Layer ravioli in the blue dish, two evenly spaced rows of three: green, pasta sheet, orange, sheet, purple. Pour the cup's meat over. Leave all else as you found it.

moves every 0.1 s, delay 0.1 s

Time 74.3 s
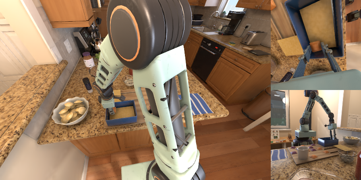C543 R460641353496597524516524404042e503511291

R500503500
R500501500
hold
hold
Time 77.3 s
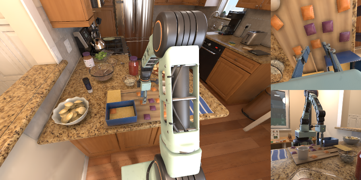C543 R514644380500600501517501401056e522519313

R500511500500501500500
R500509499
R500508500
R500506500
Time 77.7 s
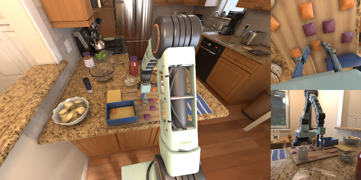C543 R515649379500600501516501401056e521520315

R500504500
R500502500
hold
R500501500500500500484
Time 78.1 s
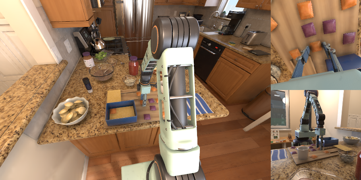C543 R515651380500600501516501401056e521521316

hold
hold
hold
hold
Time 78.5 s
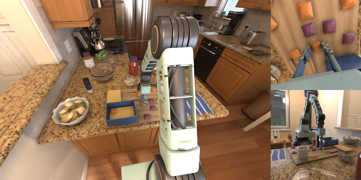C543 R515651380500600501516501401043e521521316

hold
R499488500
R497474499
R490461493502500500500
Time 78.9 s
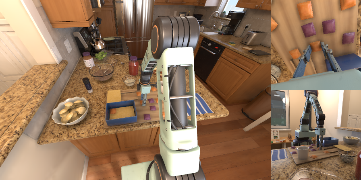C543 R514649379500600500516500401042e521520315

R481456486503500501500
R472460480504500501500
R464467475506499501500
R459479471507499501500
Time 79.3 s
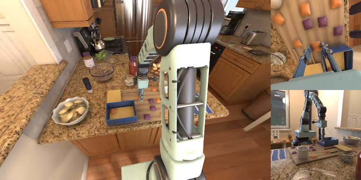C543 R507632374499600505516505401042e520512301

R456488468507500501500
R456493468507500501500
R457495469507500501500
R463499474506500502500
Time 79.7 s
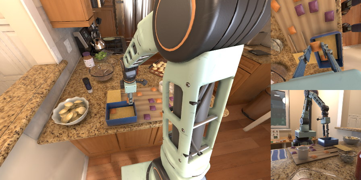C543 R488625361498599517516517403042e518506284

R471505481504500501500
R483511491502500501500
R492513498
R498508501
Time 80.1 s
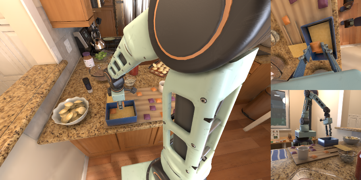C543 R476627352496597524516524404042e516505279

hold
hold
hold
hold
R500511502
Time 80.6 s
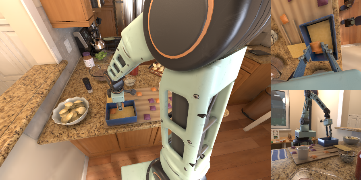C543 R475629353496597524516524404042e515505281

R499521504
R499525506
R499522506
R499518504e493506516
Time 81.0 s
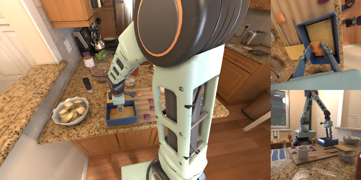C543 R475636354496597524516524404042e512507286

R499514503501500500500e495505513
R500511503
R500508501500500500505
R500503501
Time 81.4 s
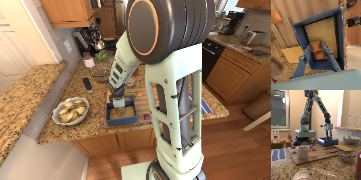C543 R474643356496597524516524404042e509510292

hold
hold
hold
hold
R500489497
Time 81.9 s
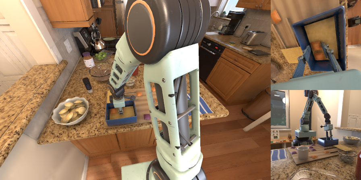C543 R474644356496597524516524404047e509510293

R501476494
R503463493
R506458498499500500500
R515469515497499499500
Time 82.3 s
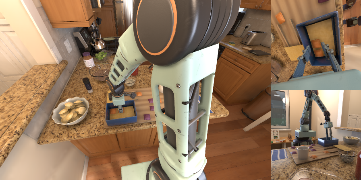C543 R475635354496597524516525404047e514507285

R524485533495498499500
R528498544493498499500
R529503546493499499509
R529504545494499499500
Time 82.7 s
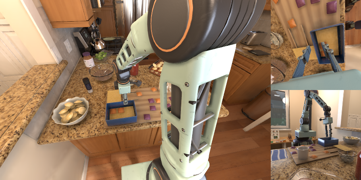C543 R484626365497598518518518403047e517507289

R528506544495498499500
R528510545495498499500
R527515543495499499500
R526519541496499498500
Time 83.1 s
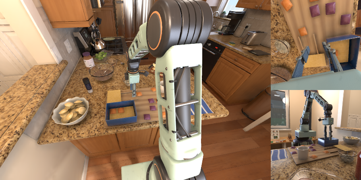C543 R496628385498600508521508403056e518515307

R523521536497499498500
R517522527497499499500
R512522519
R507519511500499500500
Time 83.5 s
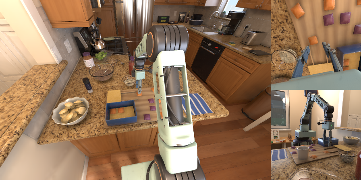C543 R506636399500600501522501403056e519528323

R502514504
R500507501
hold
hold
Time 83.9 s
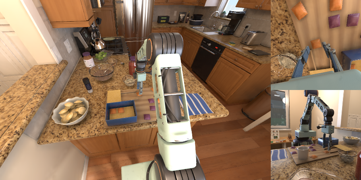C543 R508644403500600500523500403056e520532328

hold
R500505499
R500511499
R500513499
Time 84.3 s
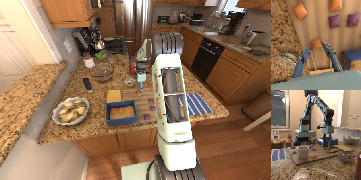C543 R508644403500600501523501403056e520532328

R500511500
R500509500
R500508500
R500507500
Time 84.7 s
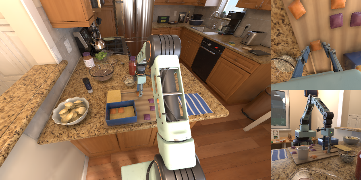C543 R508649403500600500523500403056e519534329

R500504500
R500502500
R500501500500499500484
hold
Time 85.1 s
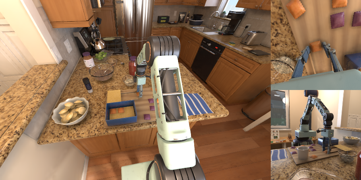C543 R508651403500600501523501403056e519535330

R500501500500500500500
hold
hold
hold
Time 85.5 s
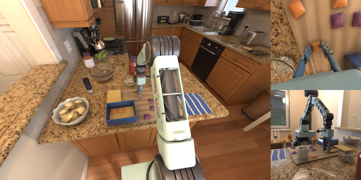C543 R508651403500600501524501403042e519535330

R499490499
R499478497
R496466490501501500500
R492462481503501501500
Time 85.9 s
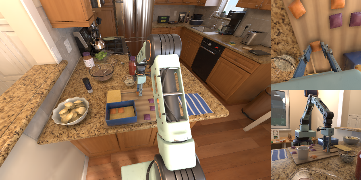C543 R508648402500600501524501403042e519532327

R488463470504501501500
R487468463505502501500
R485476459505502501500
R483482456505502501500
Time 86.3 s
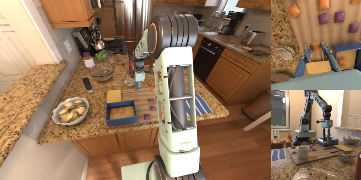C543 R503631390499600507522507403042e519518312

R483488454505502501500
R483492454505502501500
R484495455505502501500
R484496459505502501500
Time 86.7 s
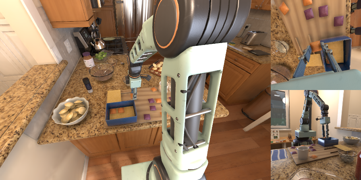C543 R496626371497599517519517403042e519507290

R486501466504501501500
R490507475503501501500
R494511488
R496511496
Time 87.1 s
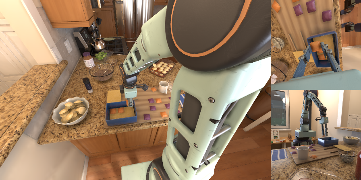C543 R490626356496597524516524404042e521504277

R498507500
R500503500
hold
hold
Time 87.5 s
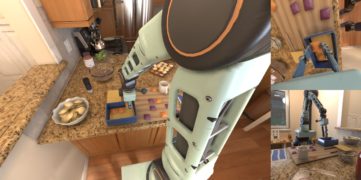C543 R489629355496597524516524404042e520504278

hold
R500510502
R499520505
R499525506
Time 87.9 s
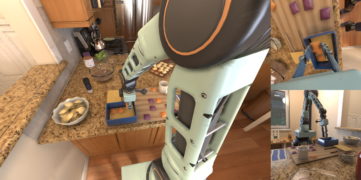C543 R489632355496597524516524404042e519505280

R499522505
R500518503501500500500e496506516
R500515503
R500511503
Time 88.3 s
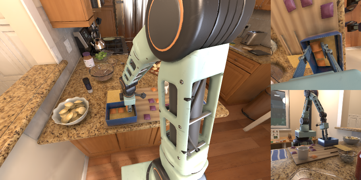C543 R489641357496597524516524404042e516507288

R499507502500500500505
hold
R500501501
hold
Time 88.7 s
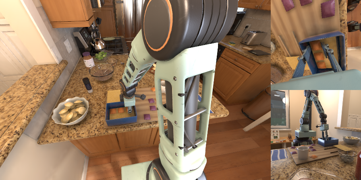C543 R488644358496597524516524404047e515508292

R500500500
hold
hold
R500489497
R501476494
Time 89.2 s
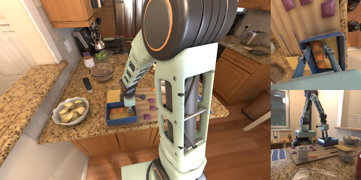C543 R488643358496597524516524404047e515508292

R504464491
R509460490499500500500
R525470492497499500500
R542486494495499499500
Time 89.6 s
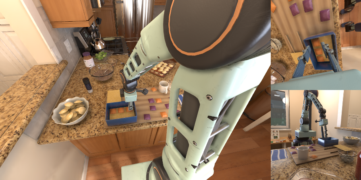C543 R492628354496597524516524404047e521504279

R550501497494499499500
R551508498494499499509
R552512498494499498500
R553513498494498498500
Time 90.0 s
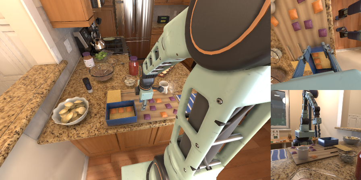C543 R513629353497599515518516403050e525503275

R551513498494498498500
R552513499494499498500
R548513499495499498500
R545513498495499498500
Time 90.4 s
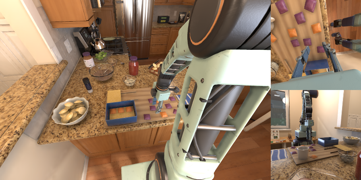C543 R535634352498600506520506402056e528505283

R537515499496499498500
R526517499497500499500
R514516499
R506513500500500499500
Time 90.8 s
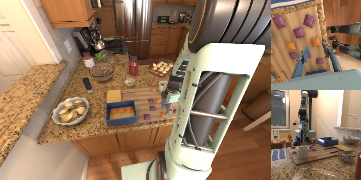C543 R550641351499600500521500402056e532508292

R501507500
hold
hold
hold
R499506501
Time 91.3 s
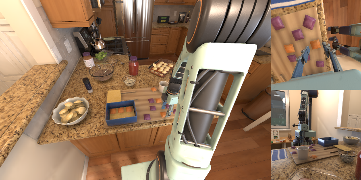C543 R550644351500600501521501402056e533509295

R498511501
R498513501
R499511501
R499509500
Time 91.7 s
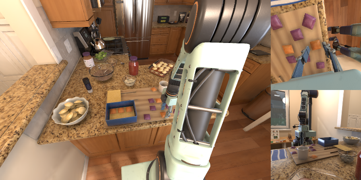C543 R550647351500600500521500402056e533510298

R500507500
R500506500
R500505500
hold
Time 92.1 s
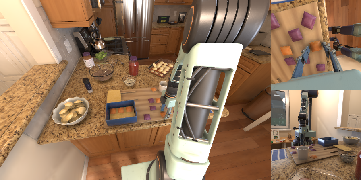C543 R550651352500600501521501402056e533512301

hold
R500500500500500500484
hold
hold
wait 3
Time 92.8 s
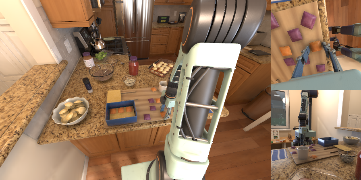C543 R550651352500600500521500402056e533512301

hold
hold
hold
hold
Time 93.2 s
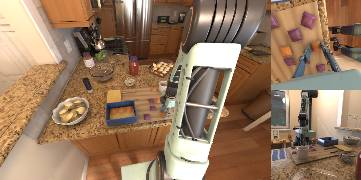C543 R550651352500600500521500402042e533512301

R499488500
R496476500
R481469499498500500500
R465469498497500500500
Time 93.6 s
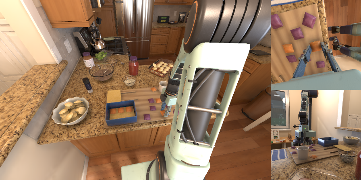C543 R548645351500600500521500402042e532510297

R453473498496500499500
R448479496495501499500
R446483497495501499500
R446483498496501500500
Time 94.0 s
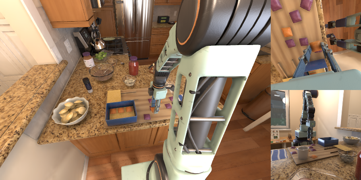C543 R528634350502600494520494402042e526507289

R446485497496501500500
R446487496495501500500
R444490497495501500500
R443493497495501500500
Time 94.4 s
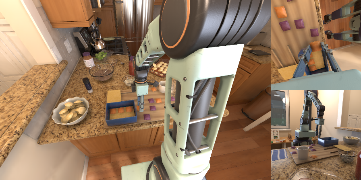C543 R504627349503599488519488403042e520507288

R444495497495501500500
R443496497496501500500
R446496497496501500500
R449497496496501500500
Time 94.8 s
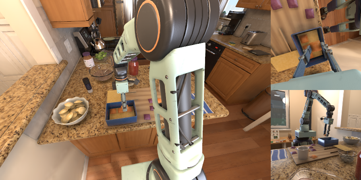C543 R480625348504598482517481403042e512510294

R456501496496500500500e484511516
R466507496497500500500
R482511497
R493512496
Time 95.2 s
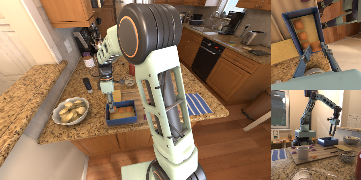C543 R463626346505597476516476404042e505515301

R499508497
hold
hold
hold
R500510499
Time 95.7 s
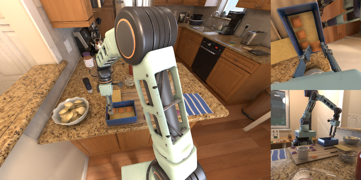C543 R462629345504597477516476404042e503516302

R500521497500501500500
R501525495
R501522495
R501518495
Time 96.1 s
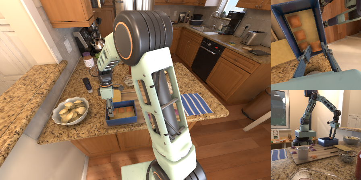C543 R462636344504597476515476404042e502518304

R500515497
R500511497
R500508498500500500505
hold
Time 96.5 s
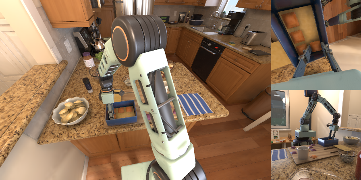C543 R462643342504597476516476404042e500519306

hold
hold
hold
hold
R500488503
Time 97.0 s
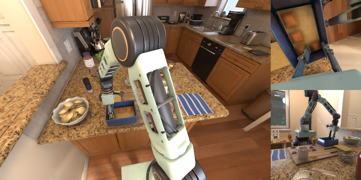C543 R462644342504597476515476404047e500520307

R500474507
R502461512
R508458515501500500500
R525470520502501500500
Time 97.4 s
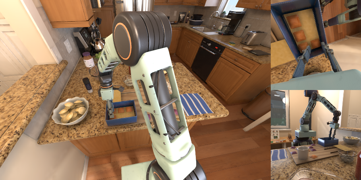C543 R462634345504597477516476404047e502517304

R542485523503502500500
R550497524503502501500
R552502523504501501500
R552504523505501500500
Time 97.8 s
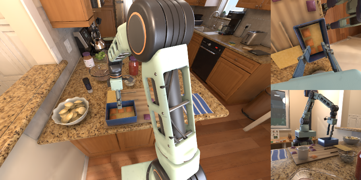C543 R477625354502598481514481403047e510513301

R552504523505502500509
R551505522504502500500
R551507523504501500500
R551509523505501500500
